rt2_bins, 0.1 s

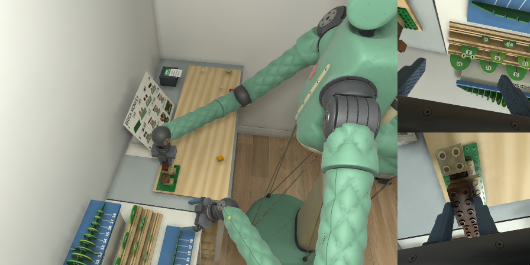R 713 136 910, 0 0 -100, -100 -9 0, 31. L 533 393 950, 77 0 -64, 0 100 0, 110. Base. Camera 358 891 2112, 16 -62 -77, -97 -23 -1

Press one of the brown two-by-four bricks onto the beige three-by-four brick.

0 128 128 123 128 128 128 255 128 128 128 128 128 128 0 128 128 128
